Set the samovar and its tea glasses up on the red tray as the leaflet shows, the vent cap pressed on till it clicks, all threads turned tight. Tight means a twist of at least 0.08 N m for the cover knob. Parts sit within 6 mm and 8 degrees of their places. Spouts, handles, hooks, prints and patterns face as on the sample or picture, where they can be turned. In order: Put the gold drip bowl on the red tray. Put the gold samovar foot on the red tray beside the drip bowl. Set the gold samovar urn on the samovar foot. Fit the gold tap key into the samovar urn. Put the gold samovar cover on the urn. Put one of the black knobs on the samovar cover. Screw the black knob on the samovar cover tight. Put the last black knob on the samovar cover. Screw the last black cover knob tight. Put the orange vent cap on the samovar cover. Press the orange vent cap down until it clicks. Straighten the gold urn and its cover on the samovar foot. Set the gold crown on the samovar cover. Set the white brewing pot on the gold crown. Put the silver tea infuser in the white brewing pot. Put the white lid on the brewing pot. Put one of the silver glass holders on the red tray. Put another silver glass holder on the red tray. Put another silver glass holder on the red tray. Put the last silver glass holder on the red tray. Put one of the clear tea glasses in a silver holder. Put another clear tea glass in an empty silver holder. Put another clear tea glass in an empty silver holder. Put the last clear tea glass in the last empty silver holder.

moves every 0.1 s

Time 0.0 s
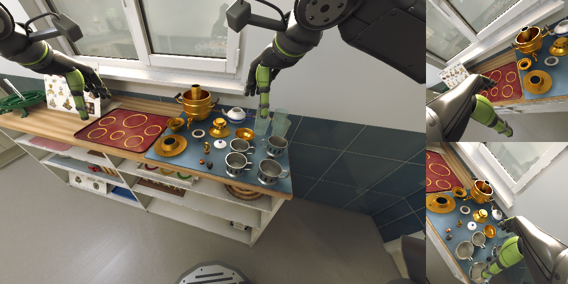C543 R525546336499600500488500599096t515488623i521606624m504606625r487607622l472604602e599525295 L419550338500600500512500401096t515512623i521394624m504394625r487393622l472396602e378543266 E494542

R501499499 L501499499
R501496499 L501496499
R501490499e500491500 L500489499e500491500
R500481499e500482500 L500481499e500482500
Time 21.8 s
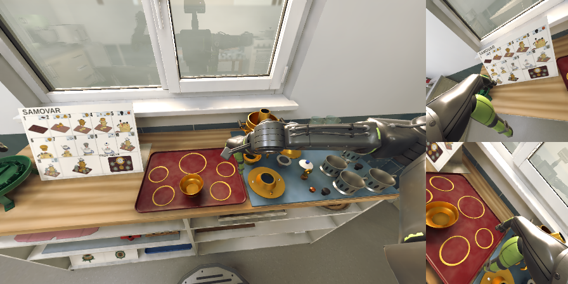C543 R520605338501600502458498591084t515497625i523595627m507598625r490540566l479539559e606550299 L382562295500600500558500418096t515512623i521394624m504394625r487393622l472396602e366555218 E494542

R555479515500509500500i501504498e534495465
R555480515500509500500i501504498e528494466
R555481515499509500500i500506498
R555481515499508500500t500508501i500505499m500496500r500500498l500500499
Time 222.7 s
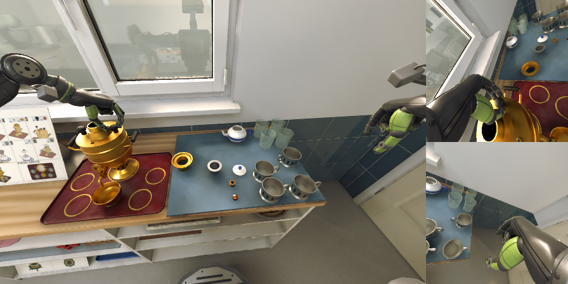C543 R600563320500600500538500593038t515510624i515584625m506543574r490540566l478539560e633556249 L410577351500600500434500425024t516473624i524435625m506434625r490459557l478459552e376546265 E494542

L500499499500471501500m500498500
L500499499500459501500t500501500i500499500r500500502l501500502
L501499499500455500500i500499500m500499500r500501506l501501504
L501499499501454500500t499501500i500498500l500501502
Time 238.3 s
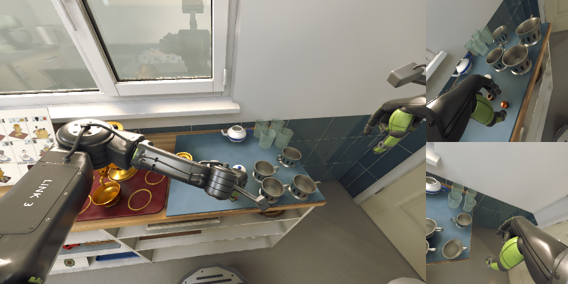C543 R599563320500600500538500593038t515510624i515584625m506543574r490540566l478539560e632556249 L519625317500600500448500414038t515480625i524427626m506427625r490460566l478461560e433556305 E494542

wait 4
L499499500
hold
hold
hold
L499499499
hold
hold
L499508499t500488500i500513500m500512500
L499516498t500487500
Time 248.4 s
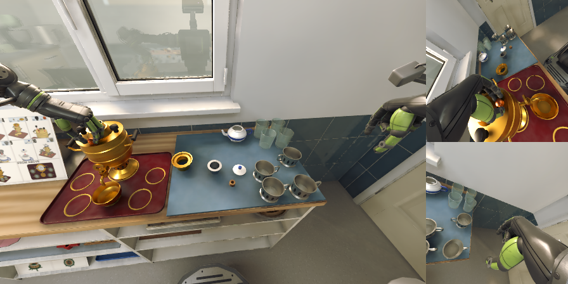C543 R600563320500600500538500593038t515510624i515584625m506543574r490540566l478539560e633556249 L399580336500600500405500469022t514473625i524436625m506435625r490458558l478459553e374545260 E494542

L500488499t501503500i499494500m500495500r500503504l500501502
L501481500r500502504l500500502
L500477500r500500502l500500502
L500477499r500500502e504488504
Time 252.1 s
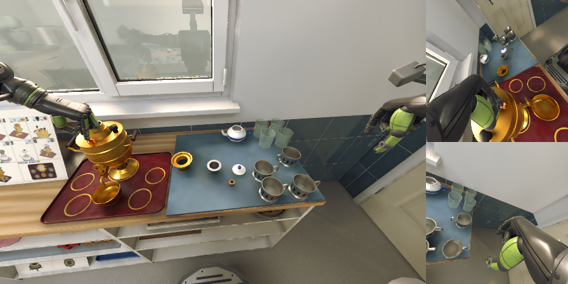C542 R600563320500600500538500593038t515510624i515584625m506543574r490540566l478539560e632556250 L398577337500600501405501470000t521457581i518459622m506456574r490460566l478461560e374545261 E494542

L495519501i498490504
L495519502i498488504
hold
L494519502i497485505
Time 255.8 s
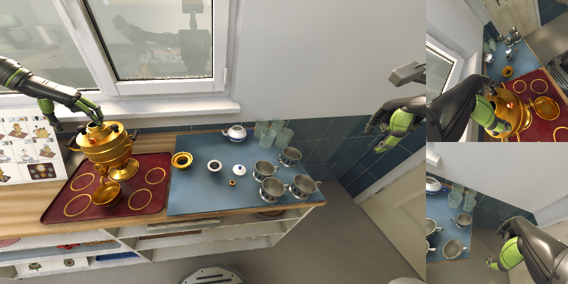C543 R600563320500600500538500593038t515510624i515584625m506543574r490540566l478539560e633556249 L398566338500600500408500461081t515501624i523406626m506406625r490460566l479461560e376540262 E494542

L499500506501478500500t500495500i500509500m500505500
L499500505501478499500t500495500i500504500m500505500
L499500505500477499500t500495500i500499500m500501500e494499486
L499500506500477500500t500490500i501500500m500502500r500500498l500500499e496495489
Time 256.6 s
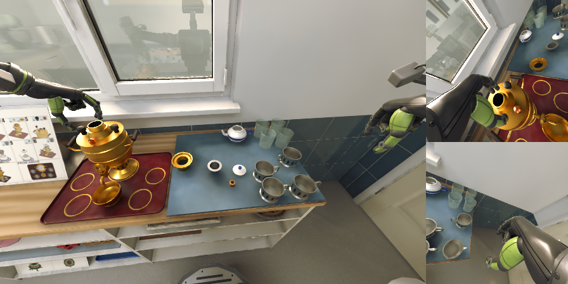C543 R600563320500600500538500593038t515510624i515584625m506543574r490540566l478539560e633556249 L397567344500600500452500412059t515488624i524414626m506415625r490460566l478461559e372539253 E494542

L499500505500477500500
L500500506500477500500
L500501506500477500500
L500500506500477500500e503492502
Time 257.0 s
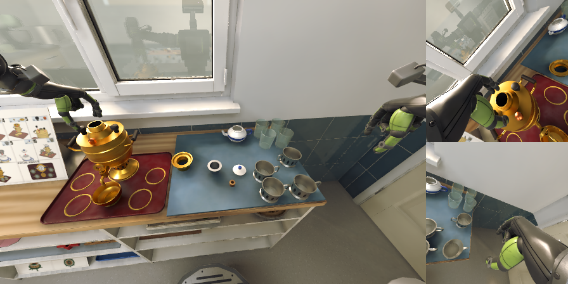C543 R600563320500600500538500593038t515510624i515584625m506543574r490540566l478539560e633556249 L397568347500600500484500401062t515492624i524415626m506415625r490460566l478461560e372538252 E494542

L499500506500477500500e504490503
L500501506500480500500e505491505
L499504507500483500500
L499504505500489500500
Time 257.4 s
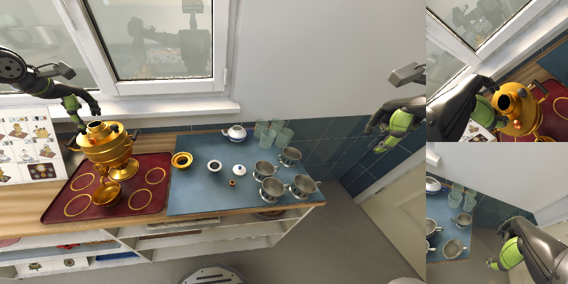C543 R600563320500600500538500593038t515510624i515584625m506543574r490540566l478539560e633556249 L396569350500600500515500401062t515492624i524415626m506415625r490460566l478461560e374534255 E494542

L500502502500495500500
hold
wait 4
L499499499
hold
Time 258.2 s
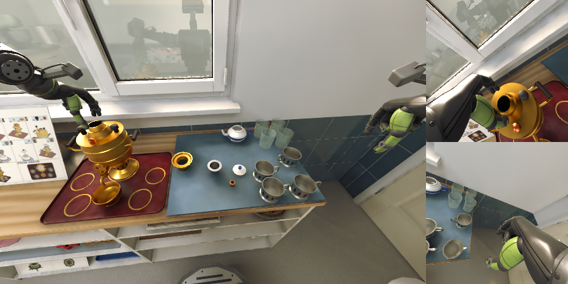C543 R600563320500600500538500593038t515510624i515584625m506543574r490540566l478539560e633556249 L396569350500600500519500402062t515492624i524415626m506415625r490460566l478461560e375534255 E494542

hold
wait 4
L502505499
L504510499
L503514499
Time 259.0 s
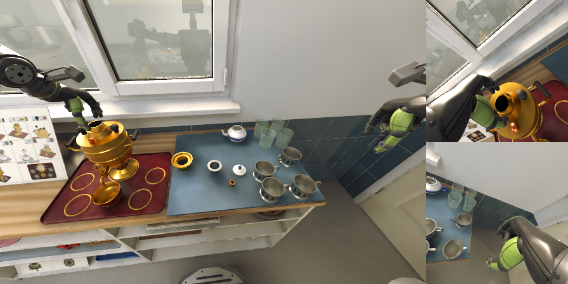C543 R600563320500600500538500593038t515510624i515584625m506543574r490540566l478539560e633556249 L397572350500600500519500402062t515492624i524415626m506415625r490460566l478461560e375535255 E494542

L501513499
L500508499
hold
hold
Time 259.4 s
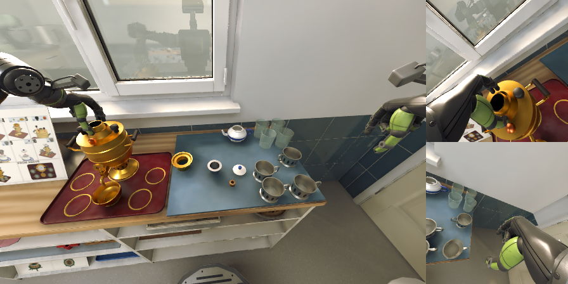C543 R600563320500600500538500593038t515510624i515584625m506543574r490540566l478539560e633556249 L398575350500600500519500402062t515492624i524415626m506415625r490460566l478461560e374536255 E494542

hold
Lt500495500i500504500m500505500
hold
Lt500495500i500504500m500505500
Lt500496500i500505500m500505500
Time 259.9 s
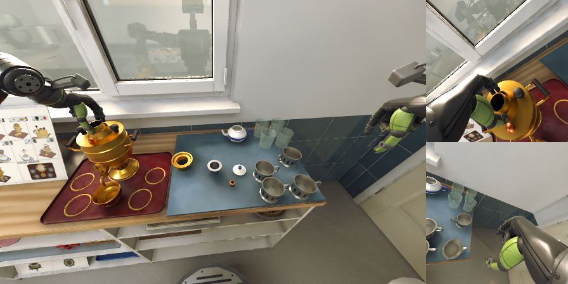C543 R600563320500600500538500593038t515510624i515584625m506543574r490540566l478539560e633556249 L398575350500600500519500402052t515487624i524419626m506420625r490460566l478461560e374536255 E494542

Lt500496500i500505500m500505500
Lt500496500i500505500m500505500
Lt500496500i500506500m500505500
Lt500501500i500506500m501500500
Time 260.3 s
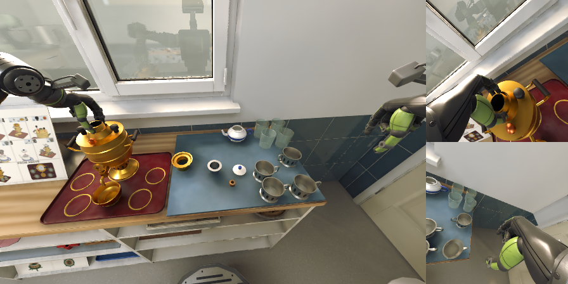C543 R600563320500600500538500593038t515510624i515584625m506543574r490540566l478539560e633556249 L398575350500600500519500402044t515484625i524426626m506425625r490460566l478461560e374536255 E494542

Lt500494499i500503499m500502499r500500499l500500499
Lt501481496i499507498m500508497r500500497l501500498
Lt502469492i499512497m499513496l501500497
Lt502469492i499514497m499514496r500500497
Lt502469492i498515497m499516496r500500497l501499497
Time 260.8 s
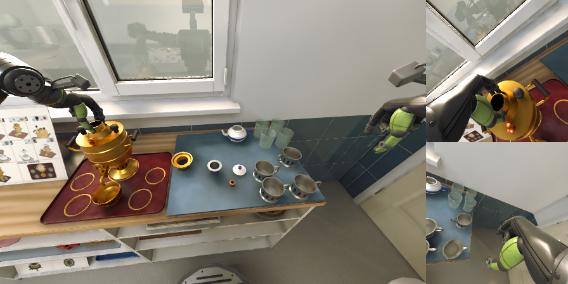C543 R600563320500600500538500593038t515510624i515584625m506543574r490540566l478539560e633556249 L398575350500600500519500402040t515481624i524427625m506425625r490460563l479461557e374536255 E494542

Lr500500497
Lt502472493i498513497m500514496r500500497l501499498
Lt502478495i499510498m501511497r500500497l500500498
Ll500500498
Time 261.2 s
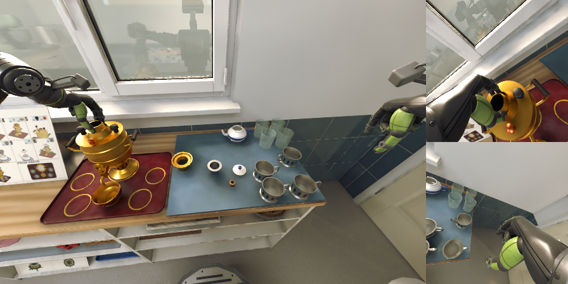C543 R600563320500600500538500593038t515510624i515584625m506543574r490540566l478539560e633556249 L398575350500600500519500402040t515482624i524427625m506426625r490460560l479460554e374536255 E494542

Lr500499497l500500498
L500497499l500499498
L500496499500501500500
L500496499500503500500
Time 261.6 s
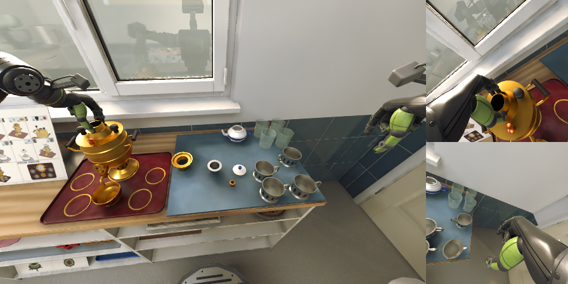C543 R600563320500600500538500593038t515510624i515584625m506543574r490540566l478539560e633556249 L398575350500600500518500402041t516482624i524427625m506426625r490459557l479459552e374536255 E494542

L499496498500505500500t501474493i498512497m500513496r499498499l500499499
L500496497500505500500t501471492i498513497m500514496
L500496497500504500500t501468491i498515497m500516495
L500497498
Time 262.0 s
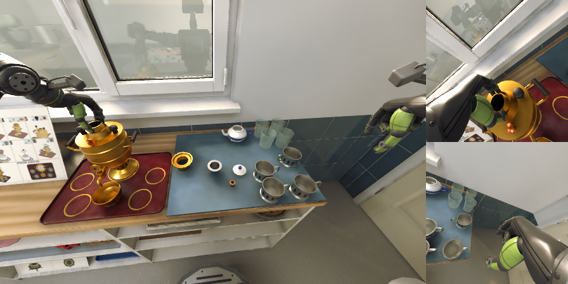C543 R600563320500600500538500593038t515510624i515584625m506543574r490540566l478539560e633556249 L398575349500600500512500401040t516481624i524427625m506426625r490458556l478458551e374537254 E494542

L500498499i498515496r500499500
L500499499t501472493i498513497m499514496
L500500499t501478495i499510498m499511497
hold
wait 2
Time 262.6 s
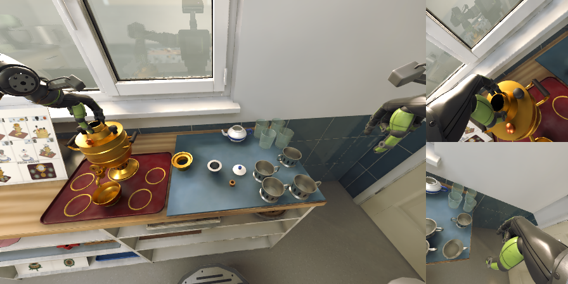C543 R600563320500600500538500593038t515510624i515584625m506543574r490540566l478539560e633556249 L397575350500600500511500401041t515482624i524427625m506426625r490457556l478458551e373537254 E494542

hold
L500500498
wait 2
L499500499
hold
Lt501483497i498508499m500509498
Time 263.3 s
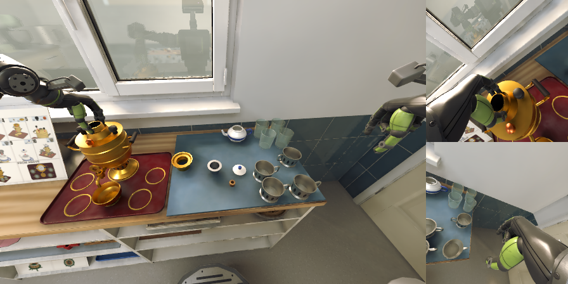C543 R600563320500600500538500593038t515510624i515584625m506543574r490540566l478539560e633556249 L397575349500600500511500401041t515482624i524427625m506425625r490457556l478458551e373537254 E494542

Lt500494499i499503499m500503499
Lt500501500i500499500m500499500
Lt500503500i501497500m500497500
Lt500505500i500495500m500495500
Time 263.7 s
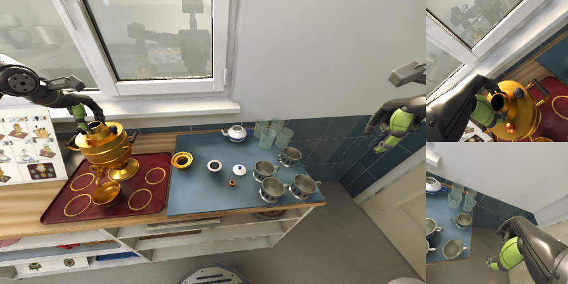C543 R600563320500600500538500593038t515510624i515584625m506543574r490540566l478539560e633556249 L397575349500600500511500401046t515484624i524425625m506423625r490457556l478458551e373537254 E494542

Lt500510500i500487500m500488500r500502503l500501504
Lt500508500i499486500m500488500r500503504l500501503
Lt500504500i500493500m500489500r500502507l501502506
Li500500499m501500500l500501503
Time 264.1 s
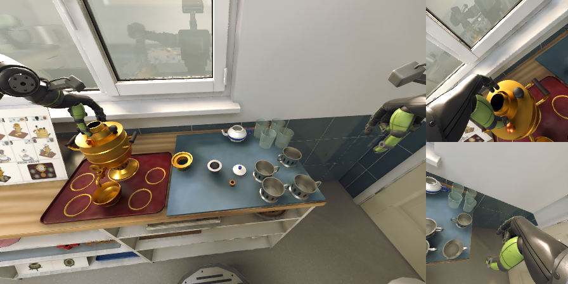C543 R600563320500600500538500593038t515510624i515584625m506543574r490540566l478539560e633556249 L397576349500600500512500401067t515492624i524412626m506410625r490460562l478460556e373537254 E494542

Li500503500m500504500r500500504l500500503
Lt500499500l500500502
Lm500502500r500500502l501501502
Ll501500501
Ll501500501
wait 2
L500499500
hold
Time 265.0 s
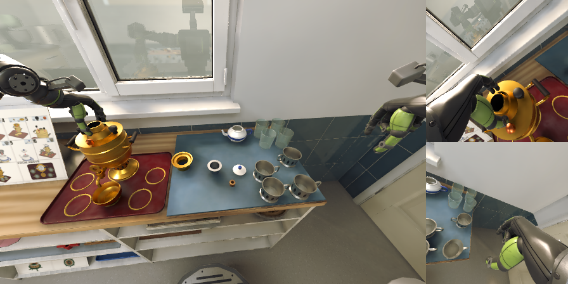C543 R600563320500600500538500593038t515510624i515584625m506543574r490540566l478539560e633556249 L397575349500600500512500401062t515492624i524415626m506414625r490460566l479461559e373537254 E494542

hold
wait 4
L497490499t500488500i500511500m500512500
L493482499500499500500
L480485499500494500500t500489500i500511500m500511500
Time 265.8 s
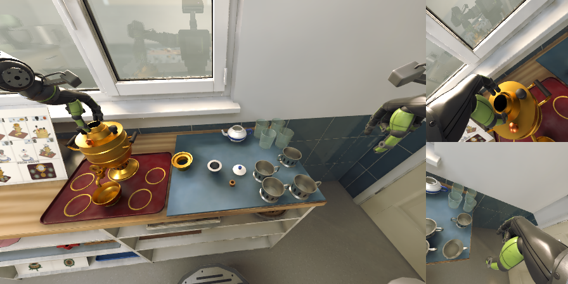C543 R600563320500600500538500593038t515510624i515584625m506543574r490540566l478539560e633556249 L396572349500600500512500401045t515483625i524423626m506424625r490460566l479461559e374536254 E494542

L468493498500490500500t500494499i500504499m500503499e498498494
L468500498500491500500t500498500i500502500m500502500e497500493
L477503499500495500500t500495499i499504499m500504499
L488503499500498500500t501487497i499509499m500508498r500500497l500500498
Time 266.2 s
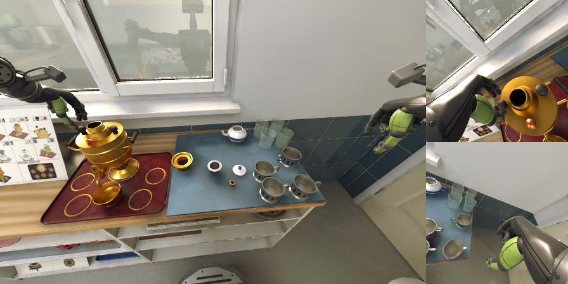C543 R600563320500600500538500593038t515510624i515584625m506543574r490540566l478539560e633556249 L384571349501600500523499403034t515477624i524429625m506429625r490460566l479461559e373537252 E494542

Lt500501500i500499500m500499500r500500501l500500501
Li501496501m500497501r500500501l500500501
hold
hold
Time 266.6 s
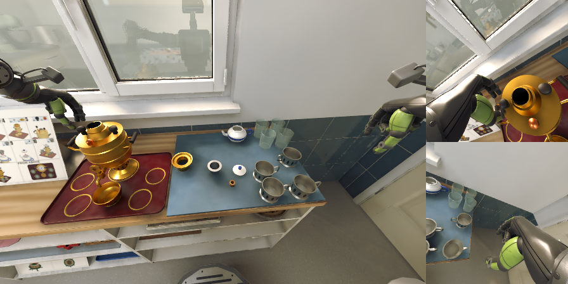C543 R600563320500600500538500593038t515510624i515584625m506543574r490540566l478539560e633556249 L383572349501600500524500403034t515477624i524428626m506429625r490460566l479461560e373537252 E494542

hold
hold
hold
L500505500500499500500
L500511500
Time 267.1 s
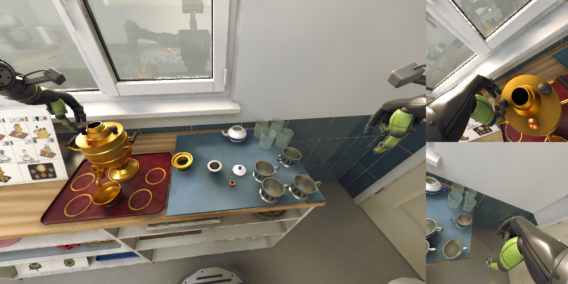C543 R600563320500600500538500593038t515510624i515584625m506543574r490540566l478539560e633556249 L384572349501600500524500403035t515478624i524428626m506429625r490460566l479461560e373537252 E494542

L500514500
L500513500
L500508499
hold
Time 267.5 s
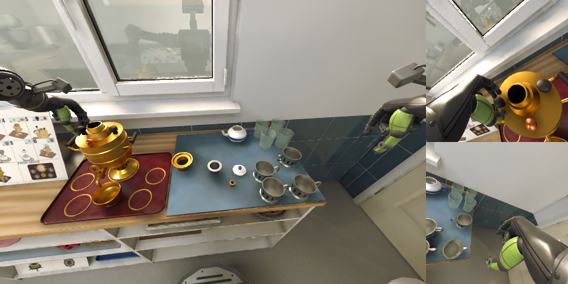C543 R600563320500600500538500593038t515510624i515584625m506543574r490540566l478539560e633556249 L384578349501600500525499403035t515478624i524428626m506429625r490460566l479461560e372539252 E494542

hold
L500499499501500501500t500494500i500507500m500506500
Lt500497500i500502500m500501500
Lt501488497i499507498m500505498r500500498l500500498
Lt500496500i500506500m500505500r500501500l501500500
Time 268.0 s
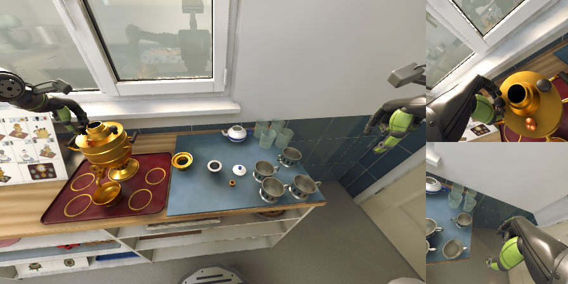C543 R600563320500600500538500593038t515510624i515584625m506543574r490540566l478539560e633556249 L384578349500600500525500403025t515472624i524433625m506432625r490460566l479461559e372539251 E494542

Li500504500m500504501r500500501
Lt500503501i500499500m500499501r500500501l500500501
L501500498500498500500t501489497i499503498m500503498r500499498l500500499
L501500496500496500500t502478492i498510496m499509495r500500497l500500497
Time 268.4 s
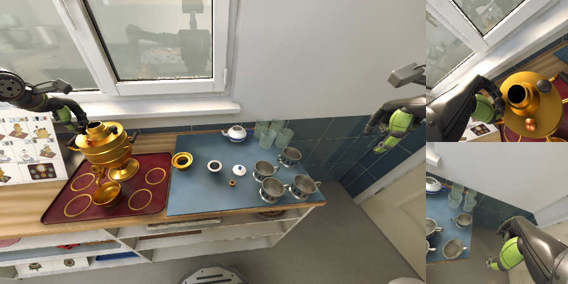C543 R600563320500600500538500593038t515510624i515584625m506543574r490540566l478539560e633556249 L384578349500600500526501403020t515470624i524436625m506434625r490460566l479461559e372539251 E494542

L501499495500495500500t503474490i498513496m499513495r500500497
L501498495500496500500m499513495r500500497l501500497
L501498498500497500500t503475490i498514496m500514495r500500497
L500499501t503474490i498514496r500500497l501499498
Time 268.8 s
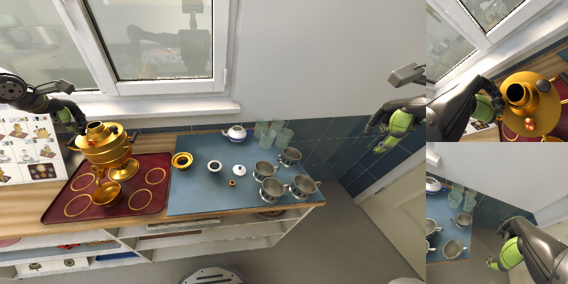C543 R600563320500600500538500593038t515510624i515584625m506543574r490540566l478539560e633556249 L384578347500600500531501405017t515468623i523437625m506436624r490460562l479461556e372539251 E494542

Lr500500497l500500498
Lt503475490l500500498
Lt502477491i499512496m500512495r500499497l500500498
Lt502478492i499511496m500511495l500499498
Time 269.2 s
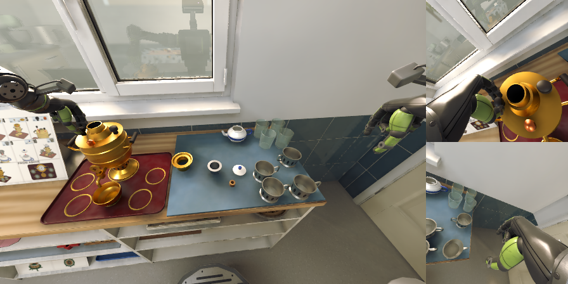C543 R600563320500600500538500593038t515510624i515584625m506543574r490540566l478539560e633556249 L384578348500600500532501405017t515468623i524438625m506436625r490460558l479460553e372539251 E494542

Lt501484495i499508498m500508497
Lt500494498i499503499m499503499r500501501l500500501
Lt500501500i499499500m500499500
Lt500503500i499497500m500497500
Lt500504500i500495500m500495500
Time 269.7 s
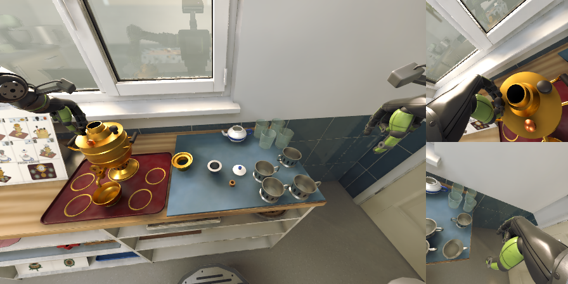C543 R600563320500600500538500593038t515510624i515584625m506543574r490540566l478539560e633556249 L384578348500600500532501405021t515471624i523436625m506434625r491460558l478460553e372539251 E494542

Lt500508500i500491500m500492500r500500503l500500502
Li500493500m500495500r500500504l500500503
Lr500501503l500500503
Lr500500502l500500503
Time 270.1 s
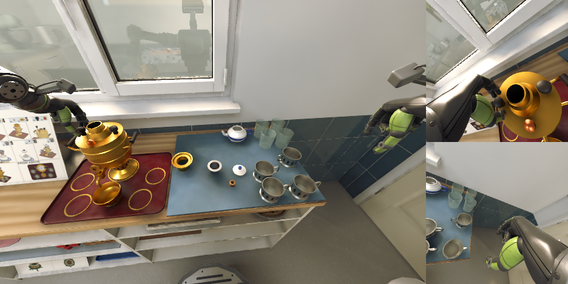C543 R600563320500600500538500593038t515510624i515584625m506543574r490540566l478539560e633556249 L384578348500600500532500405036t515478624i523428625m506427625r491461562l478460556e372539251 E494542

Lr500500502
Ll500500502
Lr500500502
Lr499499502l501501502
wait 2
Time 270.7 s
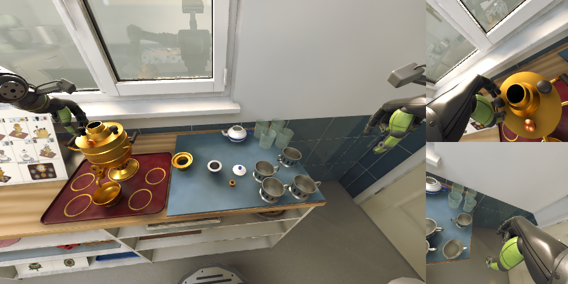C543 R600563320500600500538500593038t515510624i515584625m506543574r490540566l478539560e633556249 L384578348500600500532500405037t515479624i523427625m506427625r490460566l479461560e372539251 E494542

hold
hold
L500488500t500513500i500487500m500487500
L503476500t500525501i500475501m500476501
L515466501500502500500t500529500i500470499m500471501e507484506
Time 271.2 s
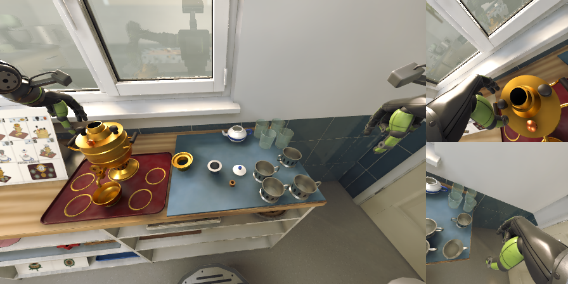C543 R600563320500600500538500593038t515510624i515584625m506543574r490540566l478539560e633556249 L385572348500600500532500405074t515497625i523408626m506409626r490460566l479461560e372538252 E494542

L530466501500503500500t500520499m500479500e510480509
L545479503500505500500t500510498e511483513
L555497503500506500500m500497499e512489518
L557513504499506500500e511494518
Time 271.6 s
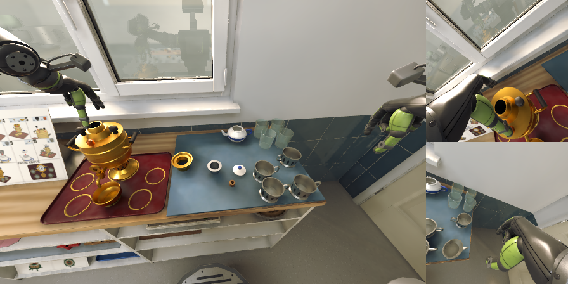C543 R600563320500600500538500593038t515510624i515584625m506543574r490540566l478539560e633556249 L405565350499600500524501403096t515512623i523394624m506394626r490460566l479461560e377531257 E494542

L556522503500507500500e512496520
L553526503500507500500e513497521
L552529503500507499500e514500523
L552531503500507499500e516501525
